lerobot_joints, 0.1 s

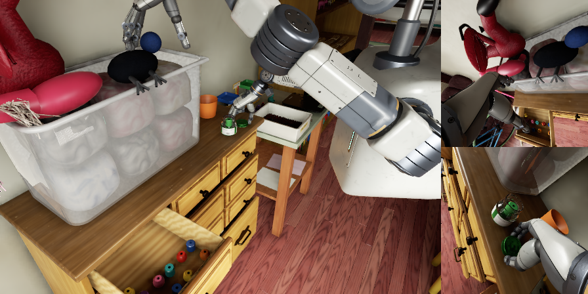R joints -23 53 34 79 81 -62 -45, 334 -519 155, -1 -1 -100, 99 17 -1, 47, tips 16 17 124, 24 79 125, 5 79 125, -10 40 59, -21 40 54. L joints 122 -8 -71 38 71 -98 44, 529 -53 602, 0 0 -100, -100 0 0, 96, tips 15 12 123, 21 -106 124, 4 -106 125, -13 -107 122, -28 -104 102. Torso joints 633. Camera 345 601 771, 6 -83 -56, -100 -7 0
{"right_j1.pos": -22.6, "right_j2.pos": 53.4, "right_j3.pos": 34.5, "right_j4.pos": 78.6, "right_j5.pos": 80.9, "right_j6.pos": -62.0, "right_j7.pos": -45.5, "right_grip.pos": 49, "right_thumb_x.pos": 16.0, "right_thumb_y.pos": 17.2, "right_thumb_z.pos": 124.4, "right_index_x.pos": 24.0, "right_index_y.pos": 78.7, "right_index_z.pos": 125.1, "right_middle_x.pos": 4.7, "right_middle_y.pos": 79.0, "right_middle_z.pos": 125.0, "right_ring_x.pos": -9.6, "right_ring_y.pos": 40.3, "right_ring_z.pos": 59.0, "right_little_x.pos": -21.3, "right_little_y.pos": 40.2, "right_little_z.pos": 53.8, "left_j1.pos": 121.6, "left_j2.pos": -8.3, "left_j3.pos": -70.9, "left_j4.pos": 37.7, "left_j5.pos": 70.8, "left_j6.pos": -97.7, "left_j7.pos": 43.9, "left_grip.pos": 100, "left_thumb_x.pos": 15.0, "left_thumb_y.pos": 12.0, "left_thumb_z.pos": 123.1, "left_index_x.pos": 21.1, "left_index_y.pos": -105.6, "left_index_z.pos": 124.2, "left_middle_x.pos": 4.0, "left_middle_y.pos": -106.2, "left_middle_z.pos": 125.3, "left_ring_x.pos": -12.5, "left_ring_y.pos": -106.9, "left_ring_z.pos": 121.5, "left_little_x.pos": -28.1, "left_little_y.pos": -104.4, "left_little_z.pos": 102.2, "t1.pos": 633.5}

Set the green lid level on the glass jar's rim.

{"right_j1.pos": -23.0, "right_j2.pos": 53.7, "right_j3.pos": 35.2, "right_j4.pos": 79.2, "right_j5.pos": 80.9, "right_j6.pos": -62.4, "right_j7.pos": -44.9, "right_grip.pos": 33, "right_thumb_x.pos": 19.6, "right_thumb_y.pos": 60.7, "right_thumb_z.pos": 107.7, "right_index_x.pos": 21.4, "right_index_y.pos": 53.8, "right_index_z.pos": 119.1, "right_middle_x.pos": 5.1, "right_middle_y.pos": 54.4, "right_middle_z.pos": 117.0, "right_ring_x.pos": -9.6, "right_ring_y.pos": 41.4, "right_ring_z.pos": 57.4, "right_little_x.pos": -21.3, "right_little_y.pos": 41.4, "right_little_z.pos": 52.1, "left_j1.pos": 121.6, "left_j2.pos": -8.3, "left_j3.pos": -70.9, "left_j4.pos": 37.8, "left_j5.pos": 70.8, "left_j6.pos": -97.7, "left_j7.pos": 43.9, "left_grip.pos": 100, "left_thumb_x.pos": 15.0, "left_thumb_y.pos": 12.0, "left_thumb_z.pos": 123.1, "left_index_x.pos": 21.1, "left_index_y.pos": -105.6, "left_index_z.pos": 124.2, "left_middle_x.pos": 4.0, "left_middle_y.pos": -106.2, "left_middle_z.pos": 125.3, "left_ring_x.pos": -12.5, "left_ring_y.pos": -106.9, "left_ring_z.pos": 121.5, "left_little_x.pos": -28.1, "left_little_y.pos": -104.4, "left_little_z.pos": 102.2, "t1.pos": 633.5}
